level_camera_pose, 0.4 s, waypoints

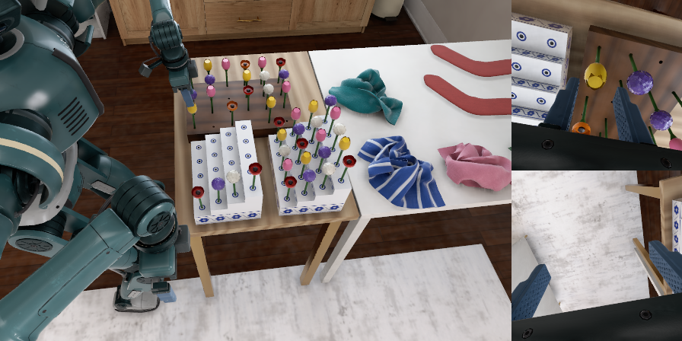R -129 627 223, 0 100 0, -12 0 99, 110. L -165 762 762, 14 99 1, -13 1 99, 39. Base. Camera 945, 3 83 56, 100 -3 0
R468657306500600500488500599110 L459691441514599501487501599039 B500500500

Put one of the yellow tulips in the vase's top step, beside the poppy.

L459701440
